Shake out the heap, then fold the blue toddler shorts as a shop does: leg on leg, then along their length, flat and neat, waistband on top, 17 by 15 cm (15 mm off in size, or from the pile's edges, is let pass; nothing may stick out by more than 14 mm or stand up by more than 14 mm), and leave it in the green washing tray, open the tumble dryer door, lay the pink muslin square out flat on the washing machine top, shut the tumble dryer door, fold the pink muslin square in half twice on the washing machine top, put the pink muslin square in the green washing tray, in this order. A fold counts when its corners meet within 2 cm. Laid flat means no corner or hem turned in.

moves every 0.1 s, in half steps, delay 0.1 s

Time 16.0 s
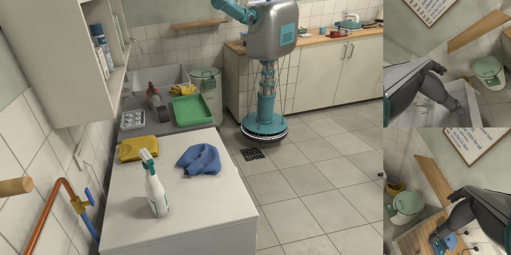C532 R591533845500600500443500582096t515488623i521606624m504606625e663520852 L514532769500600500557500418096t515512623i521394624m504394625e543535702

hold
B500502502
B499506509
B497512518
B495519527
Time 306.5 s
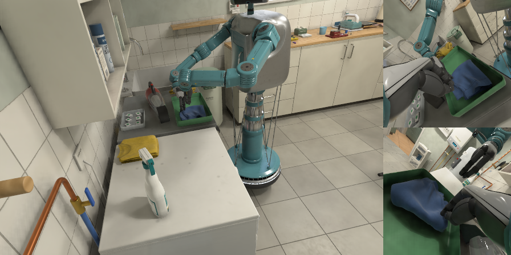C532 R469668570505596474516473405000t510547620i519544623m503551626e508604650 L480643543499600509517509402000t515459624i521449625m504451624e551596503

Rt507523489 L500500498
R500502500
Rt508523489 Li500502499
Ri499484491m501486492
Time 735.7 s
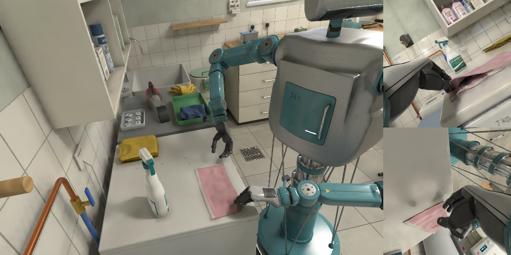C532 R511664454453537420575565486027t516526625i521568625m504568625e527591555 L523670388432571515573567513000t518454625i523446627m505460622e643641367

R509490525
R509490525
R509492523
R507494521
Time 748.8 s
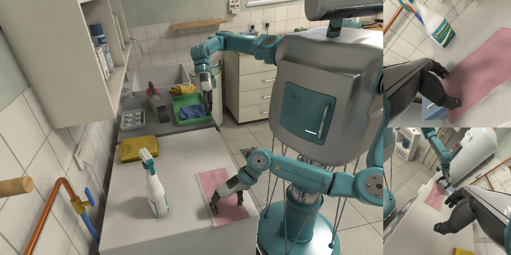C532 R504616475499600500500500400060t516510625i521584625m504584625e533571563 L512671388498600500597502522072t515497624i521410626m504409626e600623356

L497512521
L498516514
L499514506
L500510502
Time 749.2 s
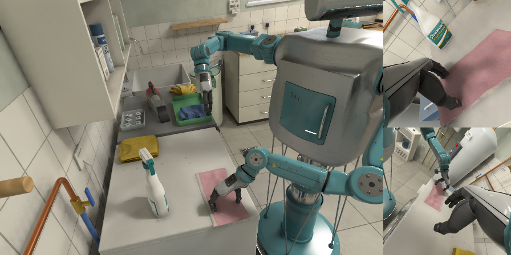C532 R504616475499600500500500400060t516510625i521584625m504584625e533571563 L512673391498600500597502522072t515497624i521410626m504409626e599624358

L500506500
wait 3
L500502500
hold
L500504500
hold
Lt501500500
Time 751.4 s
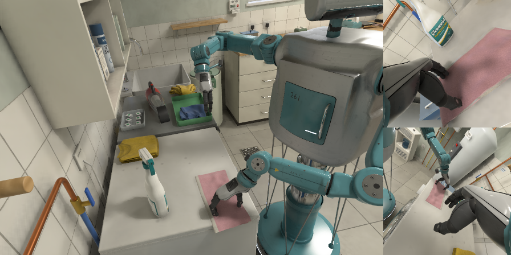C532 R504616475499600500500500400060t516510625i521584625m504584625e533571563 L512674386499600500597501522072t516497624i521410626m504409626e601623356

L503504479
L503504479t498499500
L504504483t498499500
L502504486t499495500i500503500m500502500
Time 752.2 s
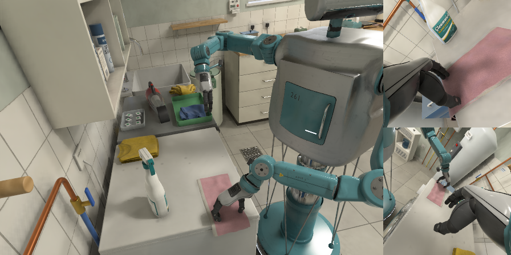C532 R504616475499600500500500400060t516510625i521584625m504584625e533571563 L513674381499600500597501522062t516491625i521415626m504413625e603623353

Li500502500m500503500
Lt499498500m500503500
hold
hold
hold
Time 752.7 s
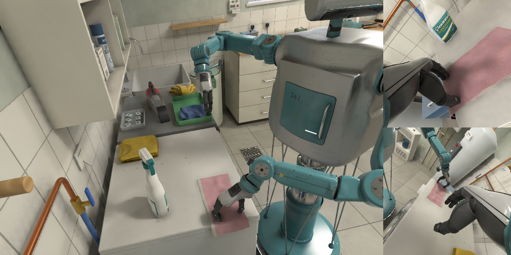C532 R504616475499600500500500400060t516510625i521584625m504584625e533571563 L513674381499600500597501522059t516490625i521417626m504416625e603623353

L500490498t500495500i500503500m500502500
L499478496t500489500i500507500m500504500
L499466496499504504500t501484498i500510499m500506499
L503460494499510506500t500502500i500499500m500500501
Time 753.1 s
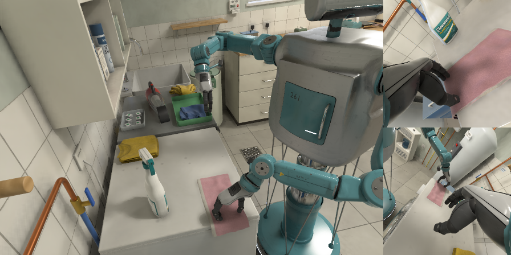C532 R504616475499600500500500400060t516510625i521584625m504584625e533571563 L513671381498600500598502522049t516484625i521421626m504419625e604622352

L508458487500518512500i500495500m500498500
L506474485501516510500
R500500500 L503492494m500499500
hold
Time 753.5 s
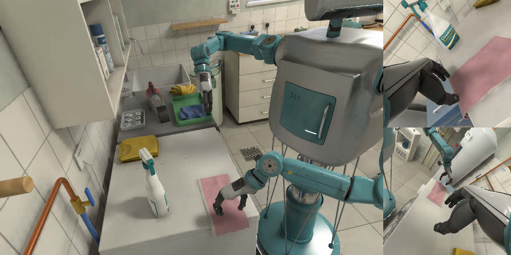C532 R504616475499600500500500400060t516510625i521584625m504584625e533571563 L514664379492600500599508512054t515487625i521419625m504418625e607620347

hold
L500500500 B500500498
B501500487
B503499470
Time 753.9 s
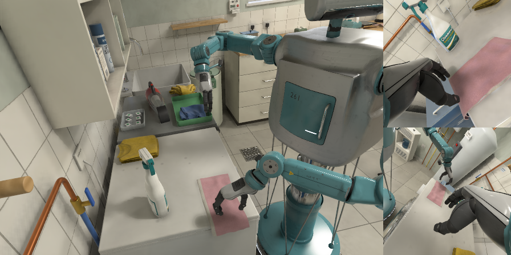C532 R504616475499600500499500400060t516510625i521584625m504584625e535571564 L514664379492600501599508512055t515488625i521418625m504418625e606620347

B505499453
B506499442
B506499439
B505498443
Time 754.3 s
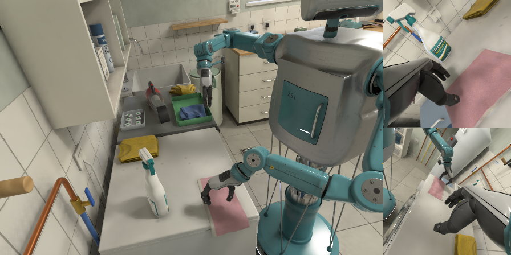C532 R506616491499600500484500401060t516510625i521584625m504584625e551571575 L502664395492600502600508497055t515488625i521418625m504418625e586620350

B504499454
B503499470
hold
hold
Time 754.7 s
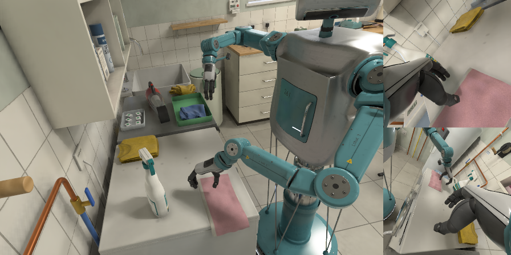C532 R510616504499600500473500404060t516510625i521584625m504584625e562571581 L494664409493600502599508485055t515488625i521418625m504418625e574620353

hold
hold
hold
hold
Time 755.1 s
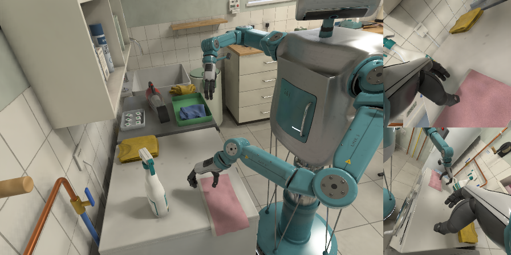C532 R510616504499600500473500404060t516510625i521584625m504584625e561571581 L494664408492600503599508485055t515488625i521418625m504418625e575620353

R500502500
R500506500 L500498500
R500510500e500510500 Le497508496
R500516500e500516500 Le495514495
R500520500e500520500 Le493518493
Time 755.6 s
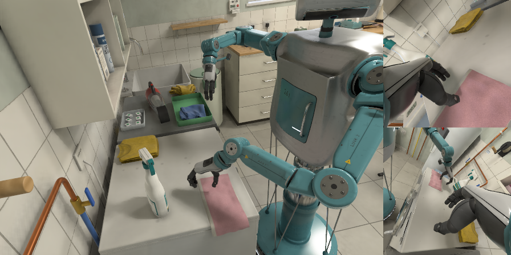C532 R510617504499600500473500404060t516510625i521584625m504584625e561572581 L494664408492600503599508485055t515488625i521418625m504418625e574621353

R498524500e500520500 Le491518493
R500528500e498524500 L500498500e489520491
R500532500e498528500 Le489524491
R500536500e498530500 Le487526492
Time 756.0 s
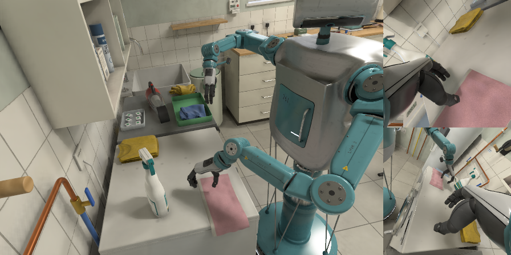C532 R510623504499600500473500404060t516510625i521584625m504584625e561577581 L494664408492600503599508485055t515488625i521418625m504418625e572625351

R500540500e498530500 Le485528492
R500542500e498530500 L500498500e483530490
R500544500e498532500 Le481532491
R500544500e498532500 Le479532493
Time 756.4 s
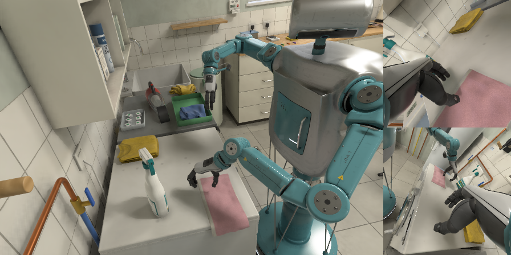C532 R510631504499600500473500404060t516510625i521584625m504584625e561584581 L494664408492600503599508485055t515488625i521418625m504418625e569632349

R500544500e500530500 Le479532493
R500546500e498530498 Le479532493
R500546500e498528498 Le477532495
R500544500e500526498 Le477530495
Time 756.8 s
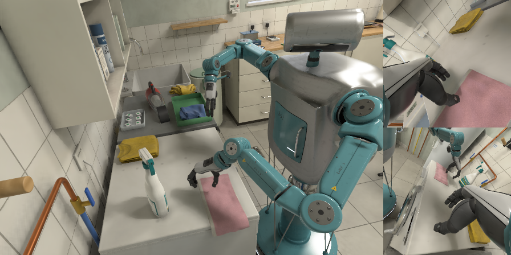C532 R510641504499600500473500404060t516510625i521584625m504584625e561590581 L494664408492600503599508485055t515488625i521418625m504418625e565639348

R500542500e500524498 Le475528495
R500540500e500524498 Le475530495
R500538500e499524496 Le473530498
R500534500e501520496 L500502500e475528497
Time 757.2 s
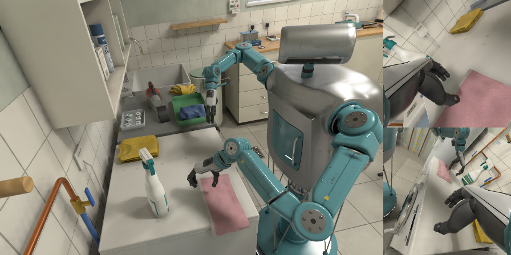C532 R510650504499600500473500404060t516510625i521584625m504584625e561595580 L494664408492600503599508485055t515488625i521418625m504418625e560645347

R500530500e501516496 Le479522497
R502526500e500514498 Le482518498
R502522500e500512498 Le484514500
R500518502e499508496
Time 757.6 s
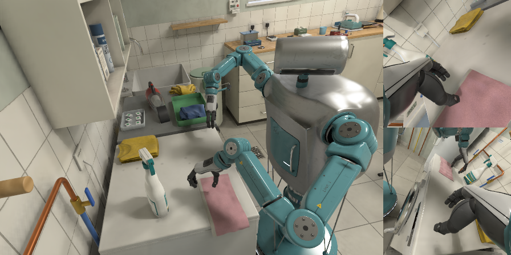C532 R510656503499600500473500404060t516510625i521584625m504584625e562598580 L494664408492600503599508485055t515488625i521418625m504418625e556649346

R500514500e500504498 L500502500
R500508500
hold
hold
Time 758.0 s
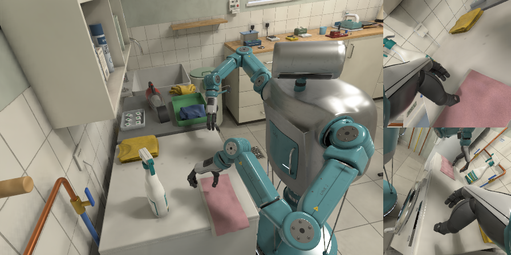C532 R510658504499600500473500404060t516510625i521584625m504584625e562599579 L494664408492600503599508485055t515488625i521418625m504418625e555650346

hold
L503498492500504502500t500499500i500501500
L509492481501510504500t500494500i500503500m500502500
L518488467501516506500t500498500i500502500
L522484457499522508500t500496500i500502500
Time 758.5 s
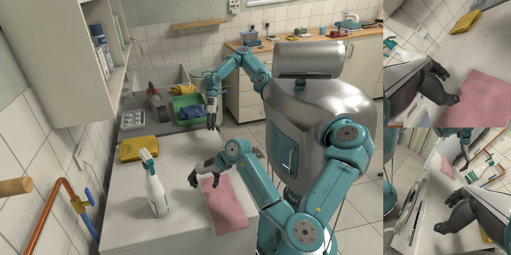C532 R510658504499600500473500404060t516510625i521584625m504584625e562599579 L495663406491599503598510481051t515485625i521420625m504419625e559649342

L525482446499526510500t500501500m500501500
L528482442502528512500
L530484439502530512500
L530488439500532512500
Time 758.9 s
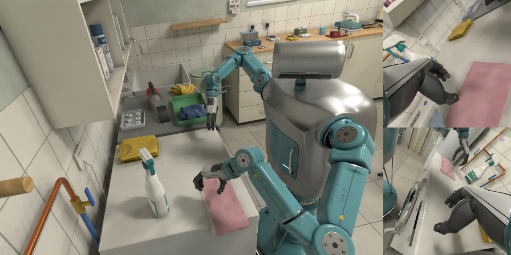C532 R510658504499600500473500404060t516510625i521584625m504584625e562599579 L501659395483598506591518463049t515485625i521421625m504420625e573646329

L528492440500532512500
L527496444502530512500
L524500450508528513500
L522504455514526514500
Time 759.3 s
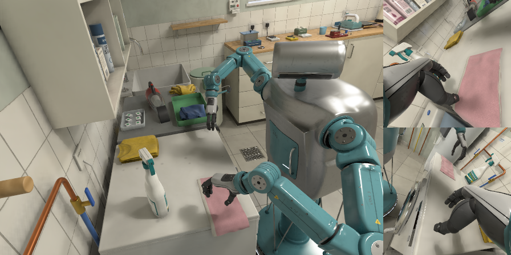C532 R510658504499600500473500404060t516510625i521584625m504584625e562599579 L506657383476596511578526443050t515485625i521421625m504420625e591640320

L520504457518524516500
L518506457518524516500
L518508457518524516500
L518508457518522516500
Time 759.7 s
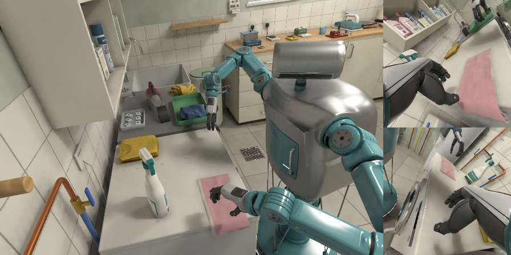C532 R510658504499600500473500404060t516510625i521584625m504584625e562599579 L510658374469591528564542435050t515485625i521421625m504420625e605635317

L516508457519522518500
L517510459517524518500
L515510464517524518500
L516510468518524516500e496540513
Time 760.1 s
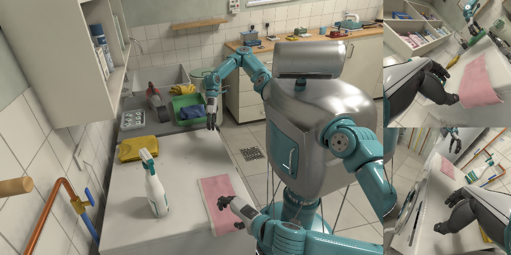C532 R510658504499600500473500404060t516510625i521584625m504584625e562599579 L513659366464582544547557432050t515485625i521421625m504420625e610640319

L514512472518526516500e486542516
L511514474516526516500
L507512479518522516500
L506516485522520515500
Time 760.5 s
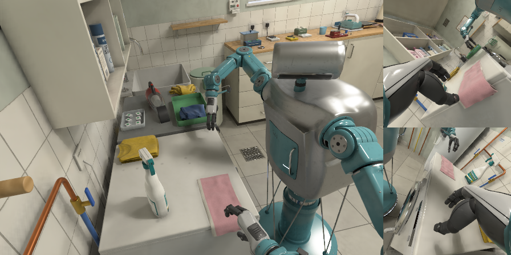C532 R510658504499600500473500404060t516510625i521584625m504584625e562599579 L516661360463571561527570435050t515485625i521421625m504420625e606649323

R500500500 L502520488526516513500
L502526488527512508500e467556537
L502530486529510506500e463560543
L502536488531510506500e460554546
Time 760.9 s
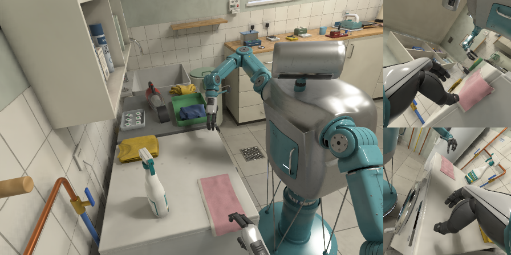C532 R510658504499600500473500404060t516510625i521584625m504584625e562599579 L517665358465554576515584448050t515485625i521421625m504420625e599661330

L501540490531508506500
L501542492531508506500
L499540494527508506500
L500536498523508507500
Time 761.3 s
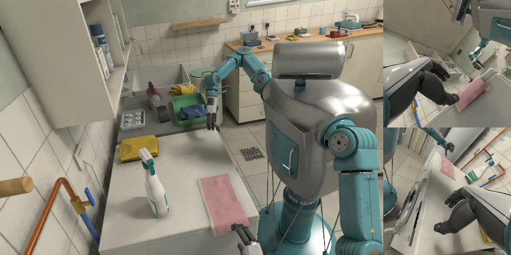C532 R510658504499600500473500404060t516510625i521584625m504584625e562599579 L518673356467533589508594468050t515485625i521421625m504420625e590667338

L500528500519506504500
L500520500512504502500
hold
hold
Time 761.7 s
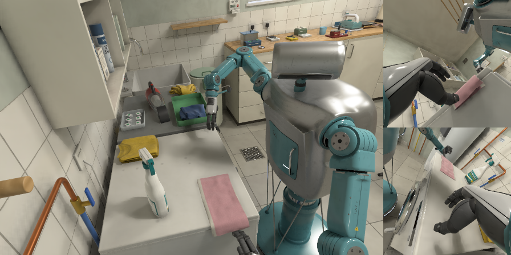C532 R510658504499600500473500404060t516510625i521584625m504584625e562599579 L518677356470521593503598479050t515485625i521421625m504420625e584668341

hold
hold
hold
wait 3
R500500488500502500500
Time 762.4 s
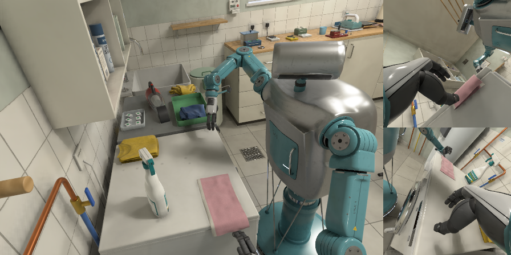C532 R510658504499600500473500404060t516510625i521584625m504584625e562599579 L517677356470521593504598479050t515485625i521421625m504420625e584668341

R498500474500504500500
R498500456500508500500
R498500440500510500500
R498502426500512500500
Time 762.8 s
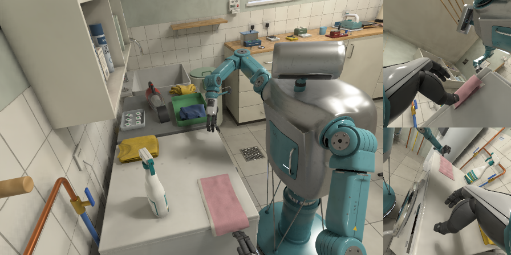C532 R510658497500600500469500405060t516510625i521584625m504584625e554607579 L518677356470521593504598479050t515485625i521421625m504420625e584668341

R497502418500514500500
R492500414500516500500
R492498412500516500500
R494498412500516500500
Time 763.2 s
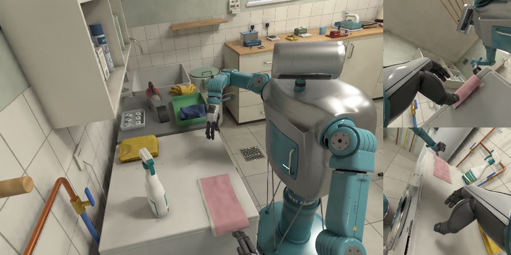C532 R509658480500600500460500409060t516510625i521584625m504584625e533633566 L517677356470521593504598479050t515485625i521421625m504420625e584668341

R498498413498518500500
R498500413498518502500
R498500411500520502500
R496500412500522500500
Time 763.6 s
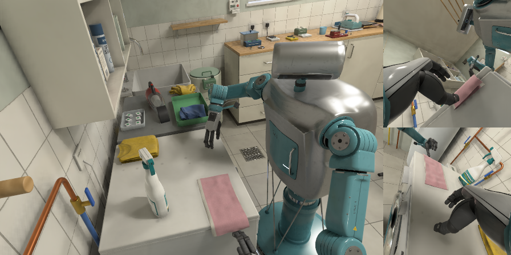C532 R508658462500600500448500414060t516510625i521584625m504584625e516643544 L517677356470521593504598479050t515485625i521421625m504420625e584668341

R496500414500522500500
R495502416498522500500
R492504414498522500500
R492512414498522500500
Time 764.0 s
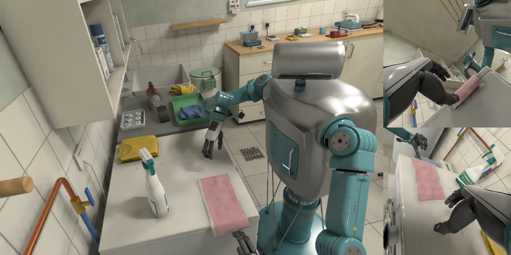C532 R507659443500600500435500424060t516510625i521584625m504584625e508646522 L517677356470521593504598479050t515485625i521421625m504420625e584668341

R493520416500520502500
R491530420498522502500e497506420
R492536428498524502500
R495542448498520502500
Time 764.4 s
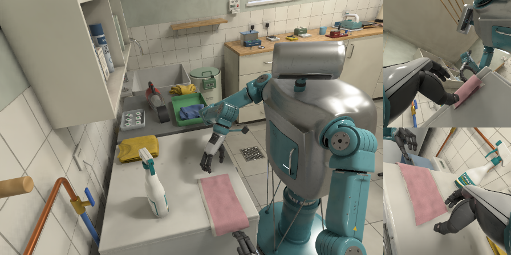C532 R505663426500600500423500436060t516510625i521584625m504584625e507647504 L517677356470521593504598479050t515485625i521421625m504420625e584668341

R498546470498514502500
R500542486498508500500
R501532494
R500518500
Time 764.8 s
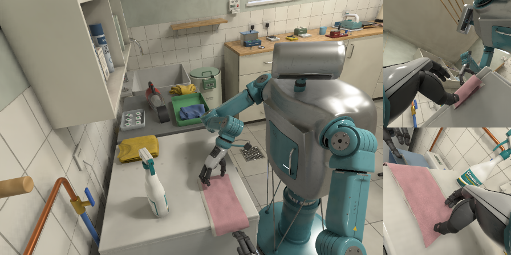C532 R505672420499600499418499443060t516510625i521584625m504584625e509652501 L517677356470521593504598479050t515485625i521421625m504420625e584668341

hold
R500502500
hold
hold
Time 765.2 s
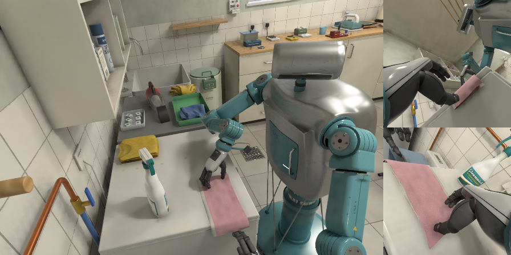C532 R505673420499600499418499443060t516510625i521584625m504584625e509652501 L518677356470521593504598479050t515485625i521421625m504420625e584668341

hold
R500502500
R500504500
hold
R500506502
hold
Rt499500499
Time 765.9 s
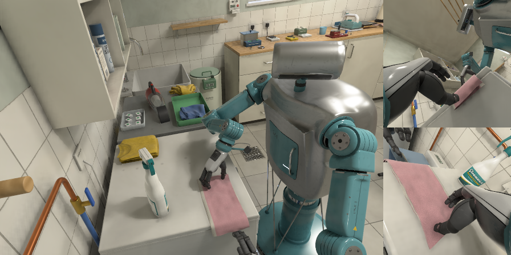C532 R505674420499600499418499443060t515510624i521584625m504584625e509652501 L518677356470521593504598479050t515485625i521421625m504420625e584668341

hold
R500504500
Rt499499500
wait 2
R498504502
R499504504
R499504508t499500501
R499504510
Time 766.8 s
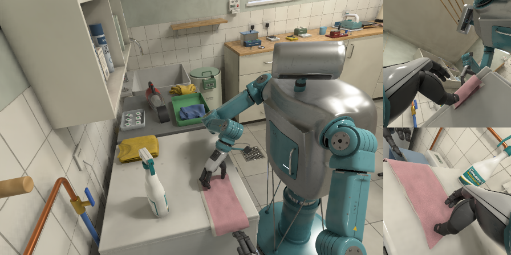C532 R504674421499600499418499443060t515509624i521584625m504584625e509652502 L518677356470521593503598479050t515485625i521421625m504420625e584668341

R498504512
R498504512
R498504512
R498504512
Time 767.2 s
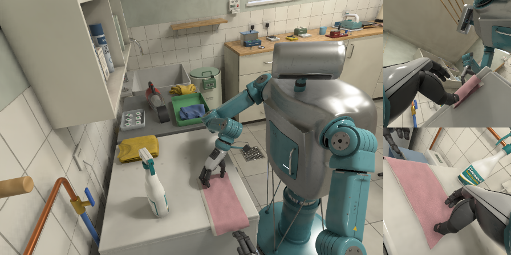C532 R504674423499600499418499443060t515509625i521584625m504584625e509653504 L518677356470521593504598479050t515485625i521421625m504420625e584668341

hold
R499504506
hold
hold
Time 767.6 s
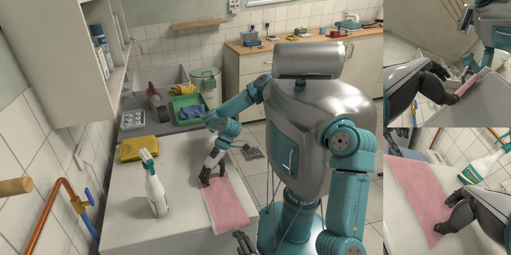C532 R504674424499600499418499443060t515509625i521584625m504584625e509653505 L518677356470521593503598479050t515485625i521421625m504420625e584668341

Rt499500499
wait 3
R500492502t499494500i500505500m500505500
R500482498t499493500m500506500
R502472488500506502500m500505500
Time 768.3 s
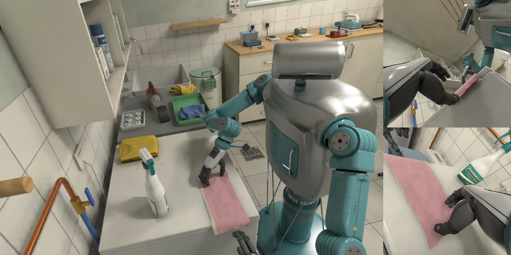C532 R504673424499600499418499443065t515507624i521587625m504587625e509652505 L517677356470521593504598479050t515485625i521421625m504420625e584668341

R506470473500514502500t500499500m500502500e488470457
R510472452500518500500t501501500e482452440
R512478438500518500500e484442427
R515486429500518500500e492440422
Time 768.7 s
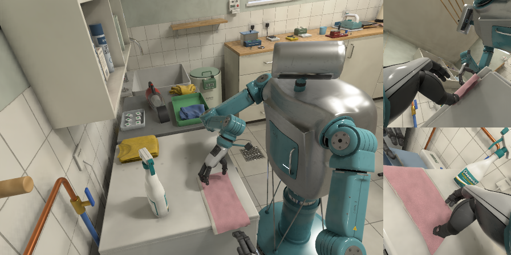C532 R505667417499600499413499451071t515504624i521589625m504590625e506643493 L518677356470521593503598479050t515485625i521421625m504420625e584668341

R514488427500518500500e499438421
R514492427500518500500e506440423
R514498427500518500500e514444423
R514504425498516502500e520448427
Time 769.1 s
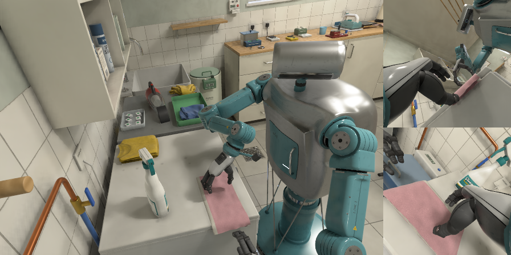C532 R508665402499600500407499464070t515504624i521589625m504590625e507631476 L517677356470521593504598479050t515485625i521421625m504420625e584668341

R514508425498514502500e529450428
R512510428500516500500e535454429
R511514432500516500500e543470430
R511520444498516500500e543494444
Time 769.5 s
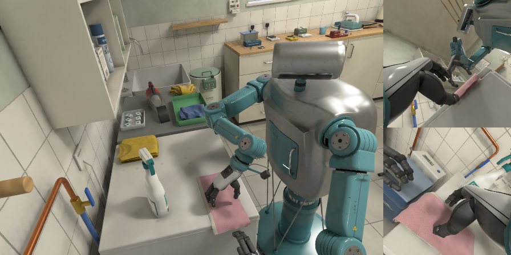C532 R511667386498600501403499475070t515504624i521589625m504590625e515622461 L518677356470521593503598479050t515485625i521421625m504420625e584668341

R507526461498514500500e537508459
R503528479498508500500 L500500500
R501526492
R500516498
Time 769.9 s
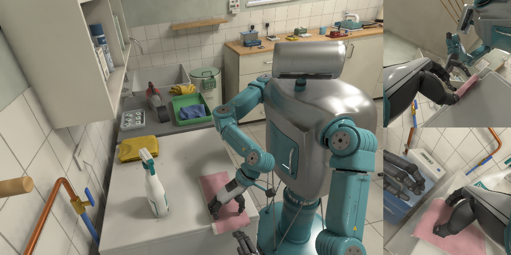C532 R512672379499600500401499483070t515504624i521589625m504590625e520624455 L518677356470521593504598479050t515485625i521421625m504420625e583668341

hold
hold
hold
hold
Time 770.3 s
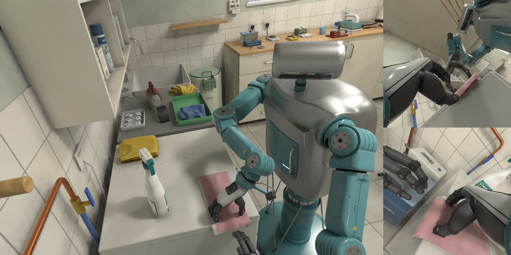C532 R512674379498600500402498483070t515504624i521589625m504590625e520624455 L517677356470521593504598479050t515485625i521421625m504420625e583668341

R500502502
R500504500
R500506500
hold
Rt500500501
hold
Rm500499500
hold
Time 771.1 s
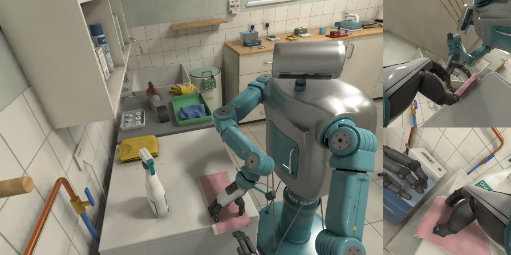C532 R512674379499600500402499483070t515505625i521589625m504589625e520625455 L518677356470521593504598479050t515485625i521421625m504420625e583668341

hold
L501502504502500500500
L499504508504500499500
L500508514506500501500
L499508520508500501500
